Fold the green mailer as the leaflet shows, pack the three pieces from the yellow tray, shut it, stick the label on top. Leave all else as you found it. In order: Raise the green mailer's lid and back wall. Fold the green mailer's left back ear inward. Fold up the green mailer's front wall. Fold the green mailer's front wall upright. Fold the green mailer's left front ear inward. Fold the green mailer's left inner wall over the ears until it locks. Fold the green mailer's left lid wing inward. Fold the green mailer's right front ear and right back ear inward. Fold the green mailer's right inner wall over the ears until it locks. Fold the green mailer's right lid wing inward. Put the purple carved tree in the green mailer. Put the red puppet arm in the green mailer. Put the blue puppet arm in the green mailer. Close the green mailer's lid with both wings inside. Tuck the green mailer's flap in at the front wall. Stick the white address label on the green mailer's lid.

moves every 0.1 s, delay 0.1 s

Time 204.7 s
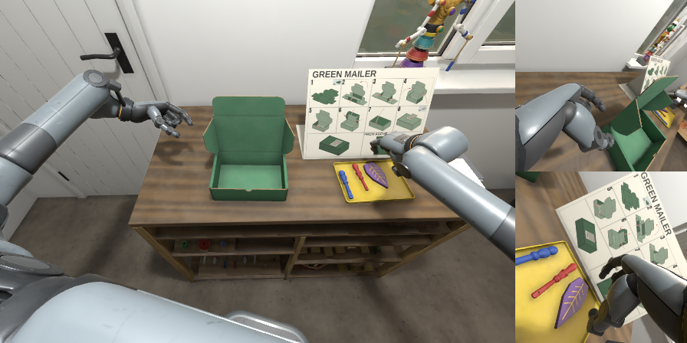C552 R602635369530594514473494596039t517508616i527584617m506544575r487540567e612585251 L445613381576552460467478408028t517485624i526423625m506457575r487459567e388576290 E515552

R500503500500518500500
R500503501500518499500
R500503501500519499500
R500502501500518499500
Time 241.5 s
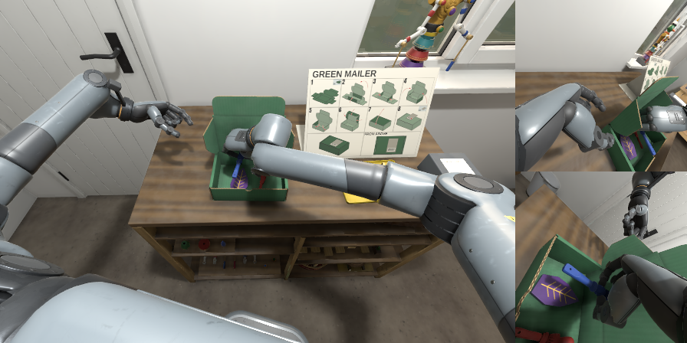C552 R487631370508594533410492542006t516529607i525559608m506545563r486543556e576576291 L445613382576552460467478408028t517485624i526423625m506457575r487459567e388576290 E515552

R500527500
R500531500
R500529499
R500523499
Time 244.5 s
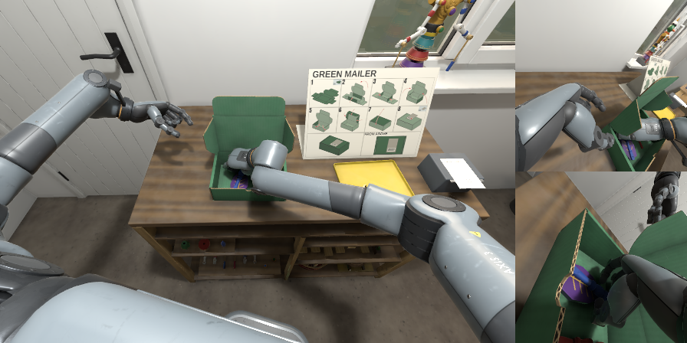C552 R486651371508594533410492542015t517524608i526568609m506544573r487541565e570585288 L445613382576552460467478408028t517485624i526423625m506457575r487459567e388576290 E515552

hold
R500494500
R500484500
R500473500
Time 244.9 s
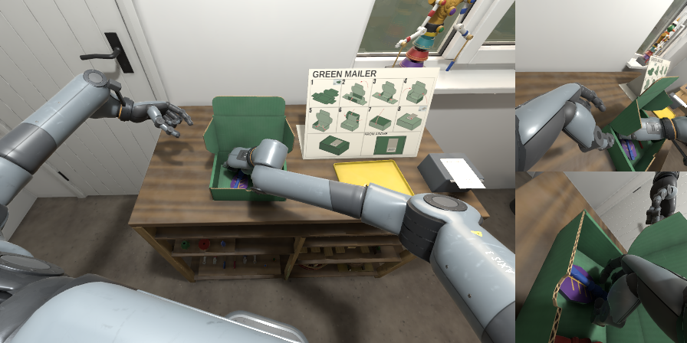C552 R486648371508594533410492542015t517524608i526568609m506544575r487540566e571584288 L445613381576552460467478408028t517485624i526423625m506457575r487459567e388576290 E515552

R500466500
R504461498501499500500
R511458493503498499500e524480501
R521460487506498499500e534483494
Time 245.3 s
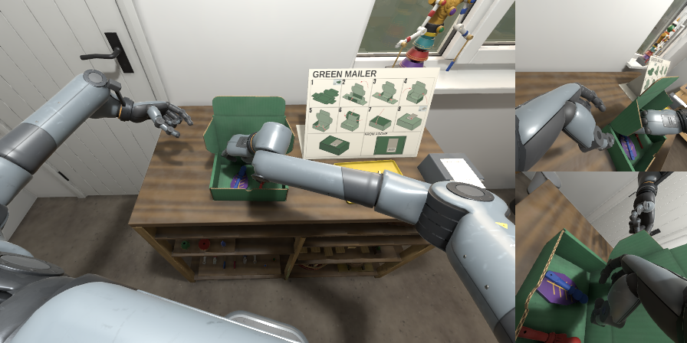C552 R488633370507593535409492541015t517524608i526568609m506544575r487540566e576579290 L445613381576551460467478408028t517485624i526423625m506457575r487459567e388576290 E515552

R531469480509497499500e542490484
R537475479511495499500
R540476483512494499500
R542476491512494500500
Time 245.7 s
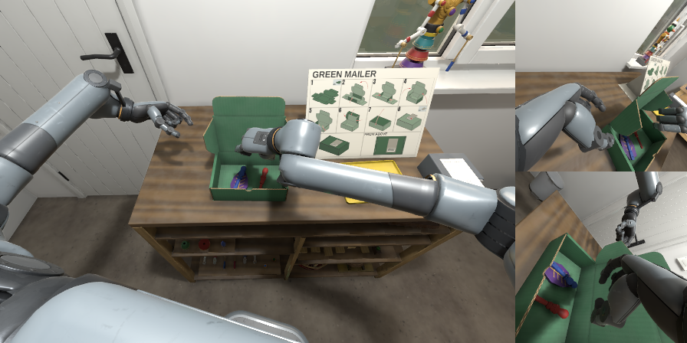C552 R503618362506586551407487533015t517524608i526568609m506544575r487540566e597573280 L445613382576551460467478408028t517485624i526423625m506457575r487459567e388576290 E515552

R543478501513494501500
R540481509512494502500
R536484511510495502500
R528487510508496501500
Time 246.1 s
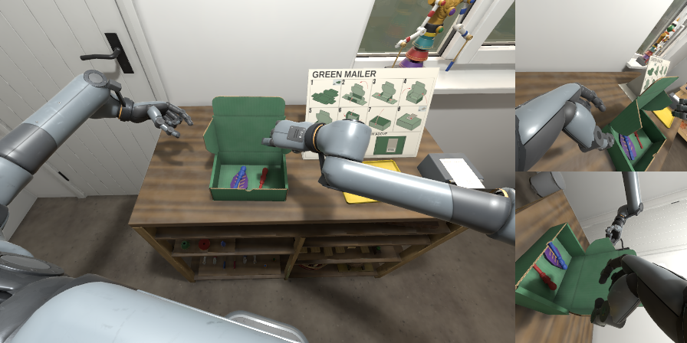C552 R520609364499575566405480522015t517524608i526568609m506544575r487540566e610567269 L445613382576551460467478408028t517485624i526423625m506457575r487459567e387576290 E515552

R521490508506497501500
R513494505504498501500
hold
hold
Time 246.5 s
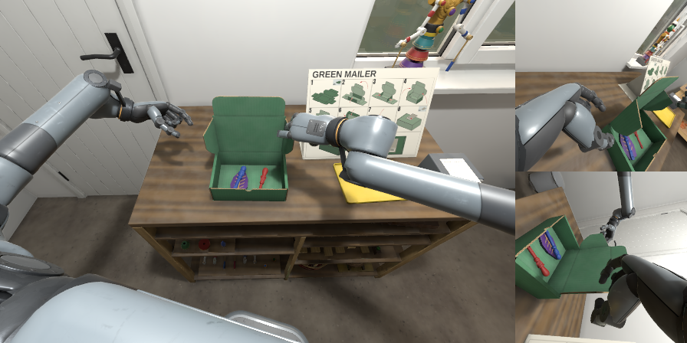C552 R527606366496571570404478518015t517524608i526568609m506544575r487540566e613564266 L445613382576552460467478408028t517485624i526423625m506457575r487459567e388576290 E515552

R500500500
hold
R499501503501500500500 L504500500
R497505508503498500500 L511500501
R496508511504497500500 L517500503
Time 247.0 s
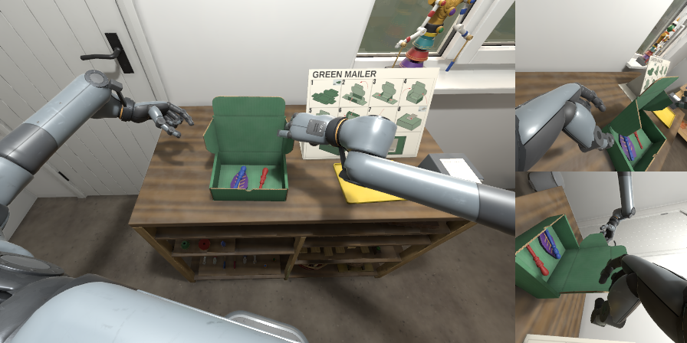C552 R526607368496570572404477516015t517524608i526568609m506544575r487540566e612566267 L447613382576551460467478408028t517485624i526423625m506457575r487459567e388577291 E515552

R496508512504498501500 L521500504e503499505
R496507511503498501500 L521500503
R496506510503498500500 L517500502
R497505508503498500500 L512500501
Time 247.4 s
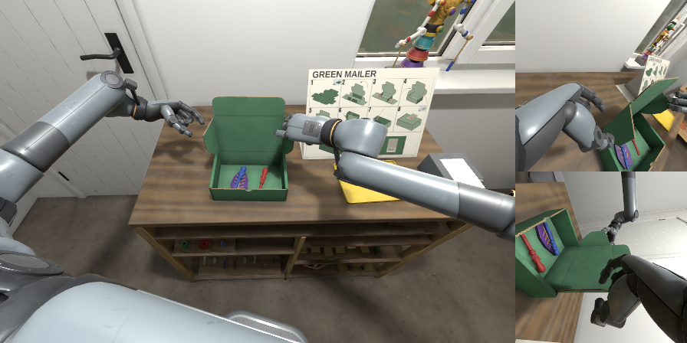C552 R524610373493566575404476511015t517524608i526568609m506544575r487540566e609569269 L455613383576551460467477408028t517485624i526423625m506457575r487459567e389577293 E515552

hold
hold
hold
R496499499501504500500t500503500i500497500 L508500500498499500500
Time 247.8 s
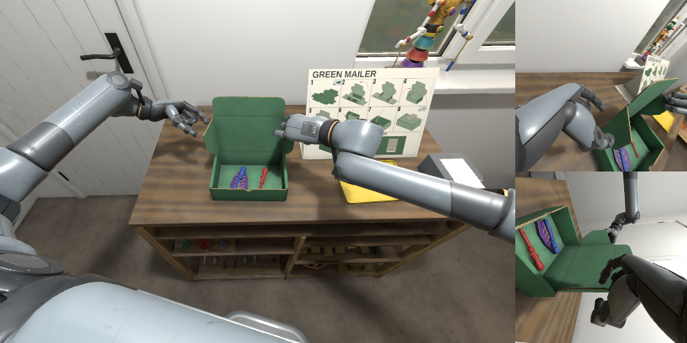C552 R524610374492565576404476510015t517524608i526568609m506544575r487540566e609570270 L457614383576552460467477408028t517485624i526423625m506457575r487459567e390577293 E515552

R493500499502509500500t500505500i499495500 L516501500495498501500
R492501499502512500500i499495500 L521502500493498501500
R492500499502512500500t500503500i499495500 L522502500492498501500
R493499498502511500500t500497500i499495500 L520502499493498501500
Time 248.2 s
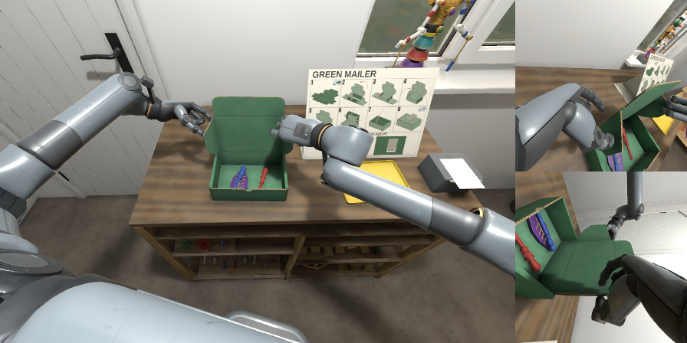C552 R521610374504563578406475524008t517529608i525562609m506544575r487540566e603585266 L465614383576549457470468410028t517485624i526423625m506457575r487459567e392577296 E515552

R494499498502509500500i499495500 L516501499495498501500
R496499499501505500500i499495500 L510501499497499501500
R498500500501502500500i499495500
Ri499495500
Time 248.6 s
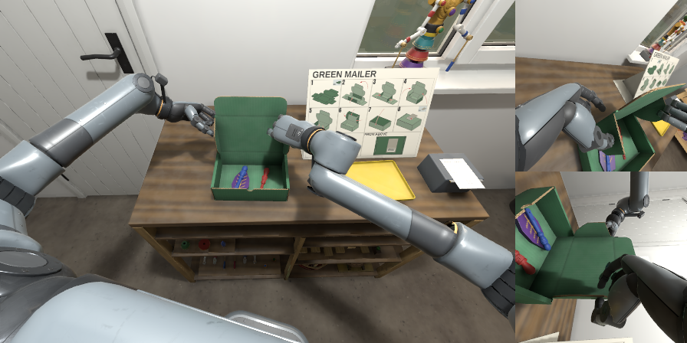C552 R519610374510561578409475532008t517525608i525556609m506544575r487540566e598592265 L470615382576547456471463412028t516485624i526423625m506457575r487459567e393577298 E515552

Ri499495500
Rt501505499i500497498
Rt501510496i499494494m500500497r500500497
Rt502515494i499491492 Lt501500500
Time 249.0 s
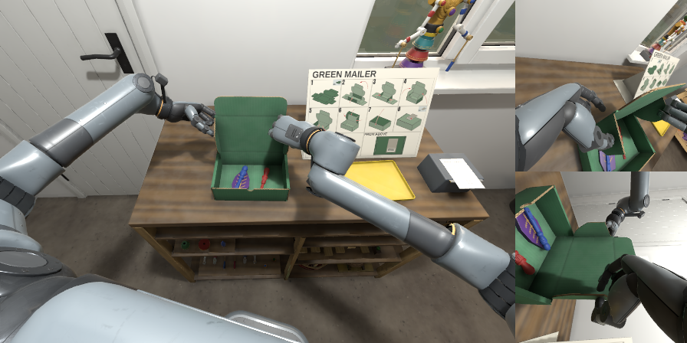C552 R519610374510561578409475532001t518529607i524550607m506544574r487540566e598592265 L469615382576547456471463412029t516485624i526423625m506457575r487459567e393577298 E515552

Rt501513495i499492494m500500497r500500497
Rt501512496i499491496m500500497r500500497
Rt501511496i499491496m500500497r500500497
Rt501512496i499490495m500500497r500500497
